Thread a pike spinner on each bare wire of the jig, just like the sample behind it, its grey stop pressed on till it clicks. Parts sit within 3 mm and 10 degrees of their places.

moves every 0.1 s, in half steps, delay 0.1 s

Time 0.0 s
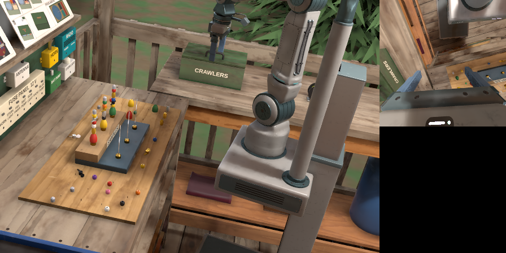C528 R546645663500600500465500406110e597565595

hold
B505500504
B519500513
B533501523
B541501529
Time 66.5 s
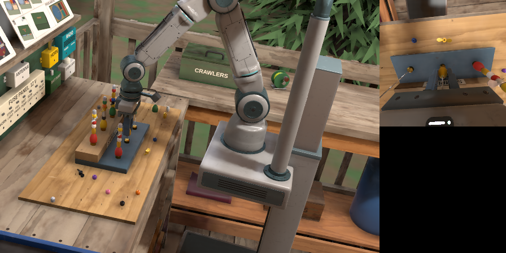C528 R473695586500600500483500401022e534574602

hold
hold
R501492502500500500490
R501478502
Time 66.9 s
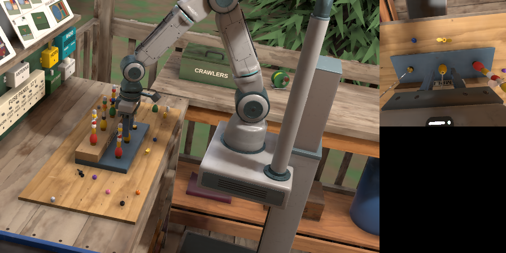C528 R473695586500600500483500401039e534575602

R500454500
R500428500500504500500
R501410497500510500500
R501402494500516500500
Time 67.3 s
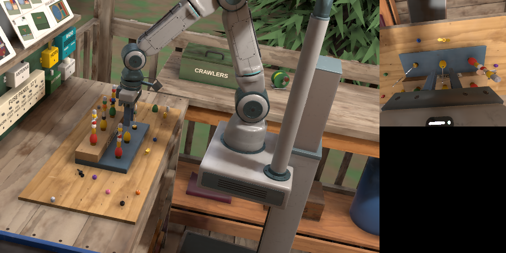C528 R473682586500600500481500402030e540572602

R501414476500520500500
R503438446500522500500
R506474420499522498500
R507508407499522498500
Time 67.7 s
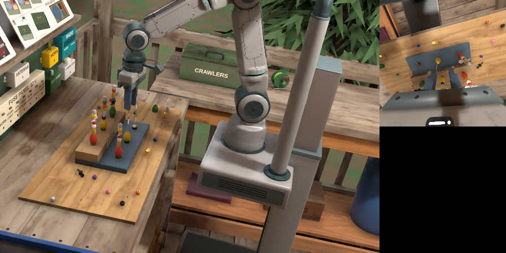C528 R473666578499600500466500406030e549568600

R506530406500522500500
R506540406500522500500
R509542406500522500500
R507544407500522500500
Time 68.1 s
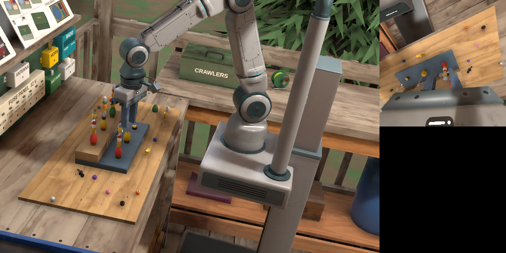C528 R475673557500600500451500413030e543571595

R507544407500522500500
R506546410500522500500
R506546410498522501500
R508546409498522501500
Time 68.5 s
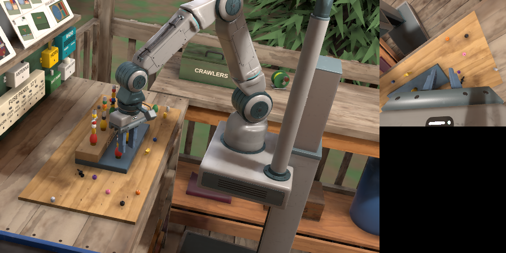C528 R476683537500600501437501423030e534576585

R508546409498522501500
R506548410500522500500
R506550417500516500500
R507552429498508501500
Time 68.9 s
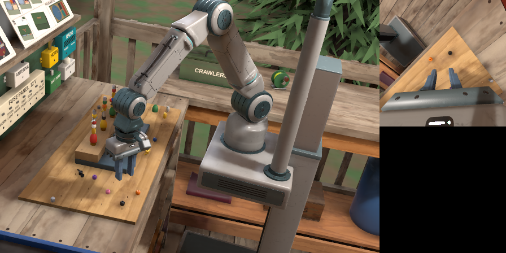C528 R478693517501600501425501434030e527584572

R505546452e476534466
R500536478
R500522496
R501510502
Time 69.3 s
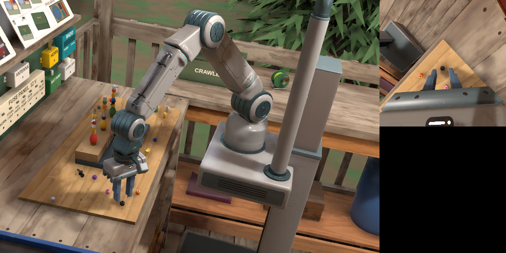C528 R478702508500600500423500436030e522591564

R501502502
hold
hold
hold
R498512501
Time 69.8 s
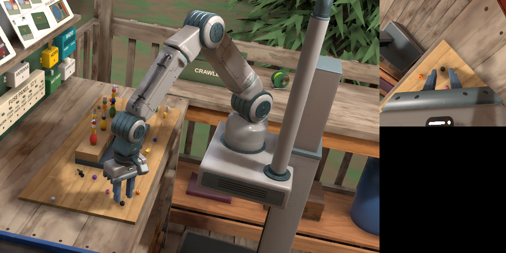C528 R478703508500600500423500436030e522591563

R498522501
R500524500
R500518500
R501510502
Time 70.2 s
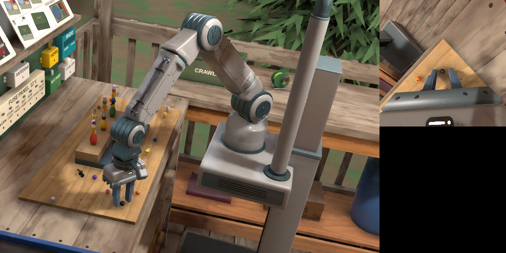C528 R478707508500600500424500436030e521593562

R501504502
R500502500
R500502500500500500470
R500500500
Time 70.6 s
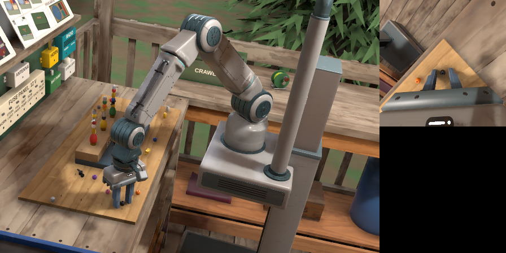C528 R478708508500600500424500436027e520594562

hold
hold
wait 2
R499486503
R500466507
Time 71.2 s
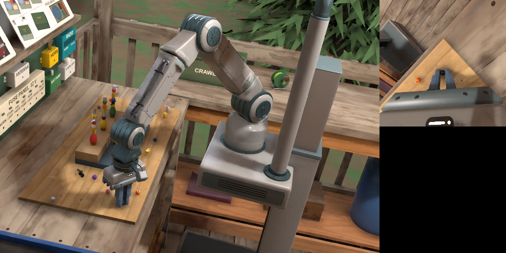C528 R478708508500600500424500436012e520594562

R499442520500496500500
R498426537500490500500
R496422557502482499500
R495426570502476499500
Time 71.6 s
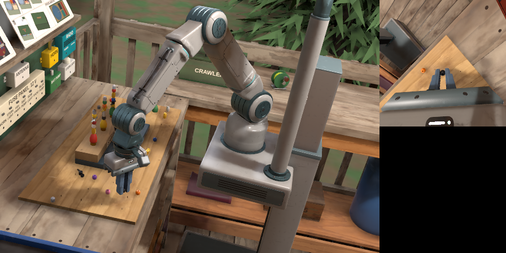C528 R478697513500600500426499433012e524587568

R494434580500472500500
R494442587500472500500
R493450593502474499500
R491456594502474499500
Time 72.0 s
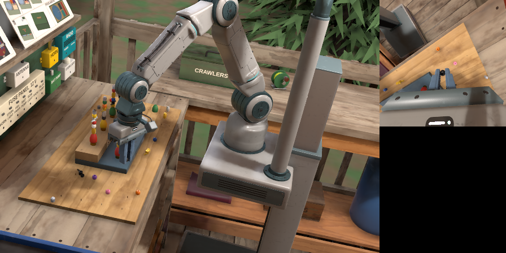C528 R477682530499600500441499420012e532578581

R492460595500472500500
R493464597500472500500
R493468600502474499500
R493474600502474499500
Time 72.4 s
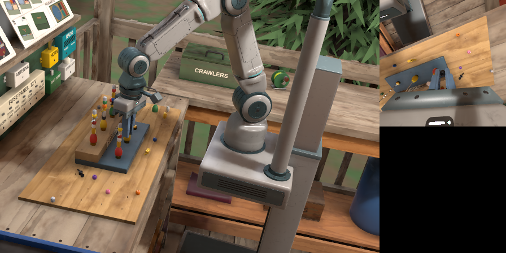C528 R475673551499600500459499409012e540572592

R492480603500472500500
R491484601500474500500
R494494594502480499500
R494504583502488499500
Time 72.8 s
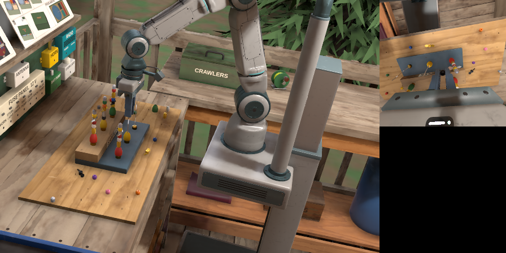C528 R474669573500600500478499403012e547569599

R495514555
R498518530
R499512510
hold
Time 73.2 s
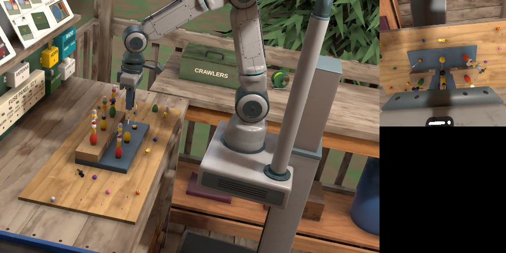C528 R473671586500600500483500401012e548569602

hold
R500506500
R499512498
R500512500
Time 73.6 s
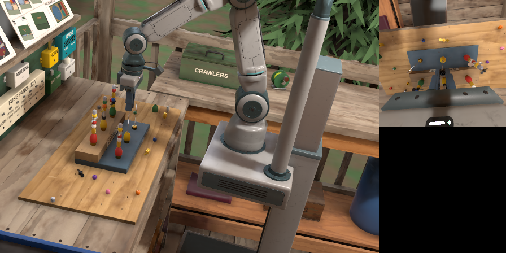C528 R473672586500600500483500402012e547569602

R500512500
R500516500
R500526500
R500542500
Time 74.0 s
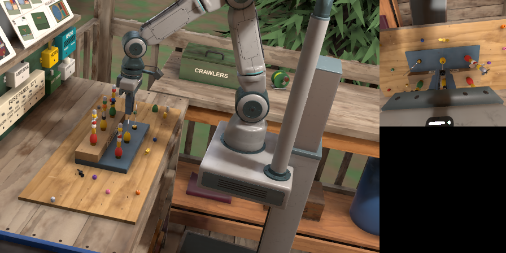C528 R473676586500600500483500402012e545570602

R500558500
R500564500
R500560500
R501544502
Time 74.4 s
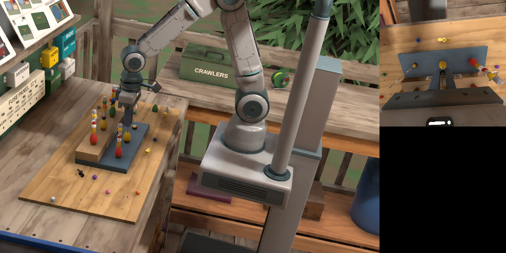C528 R473688586500600500483500402012e538572602

R500526500
R500512500
hold
hold
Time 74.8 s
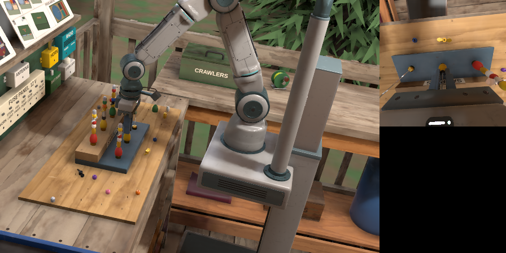C528 R473694586500600500483500402012e534574602

hold
R500500500500500500518
hold
hold
hold
